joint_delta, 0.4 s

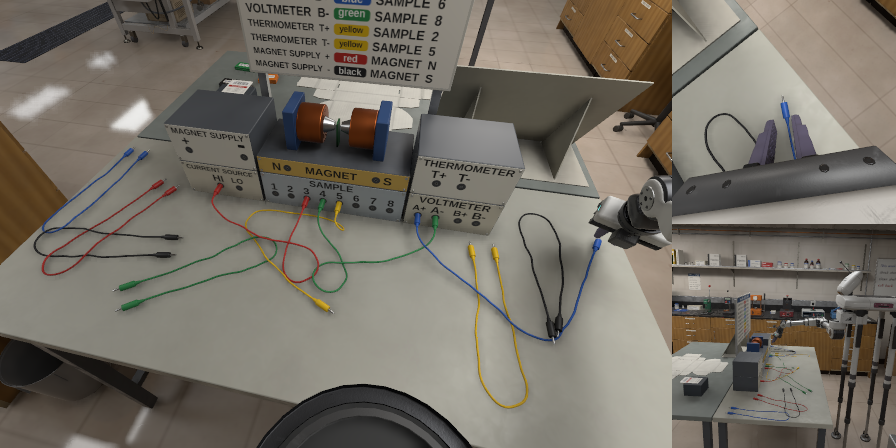R joints 80 93 -98 78 80 -56 29, 789 -449 64, 44 -23 -87, -44 -90 1, 22. Torso joints 607. Base. Head 12 49. Camera 247 16 596, 65 14 -75, 21 -98 0

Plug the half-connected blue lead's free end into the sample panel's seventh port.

R488497499476503501495500 E501499
